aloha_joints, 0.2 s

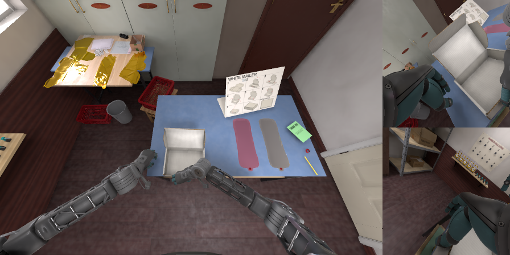R joints 12 20 -59 96 51 -61 -57, 276 47 811, 0 1 -100, -25 97 1, 66, tips 16 6 124, 21 87 125, 4 88 125, -13 88 122. L joints -7 61 -37 135 8 -57 51, 363 202 947, 6 0 -100, -96 26 -6, 16, tips 15 -31 124, 21 -62 126, 4 -62 125, -13 -63 121. Torso joints 495. Base. Head 0 64. Camera 222 0 1638, 44 0 -90, 0 -100 0
[-0.116, 1.058, -0.647, 2.354, 0.133, -0.986, 0.894, 0.16, 0.015, -0.031, 0.124, 0.021, -0.062, 0.126, 0.004, -0.062, 0.125, -0.013, -0.063, 0.121, 0.203, 0.357, -1.028, 1.681, 0.892, -1.072, -0.993, 0.69, 0.016, 0.006, 0.124, 0.021, 0.087, 0.125, 0.004, 0.088, 0.125, -0.013, 0.088, 0.122, 0.495, 0.000, 0.000, 0.000, -0.001, 1.115]

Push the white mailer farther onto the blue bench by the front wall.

[-0.117, 1.058, -0.647, 2.354, 0.133, -0.985, 0.894, 0.16, 0.015, -0.031, 0.124, 0.021, -0.062, 0.126, 0.004, -0.062, 0.125, -0.013, -0.063, 0.122, 0.239, 0.331, -1.013, 1.625, 0.920, -1.077, -1.012, 0.69, 0.016, 0.006, 0.124, 0.021, 0.087, 0.125, 0.004, 0.087, 0.125, -0.013, 0.087, 0.122, 0.495, 0.000, 0.000, 0.000, -0.002, 1.116]
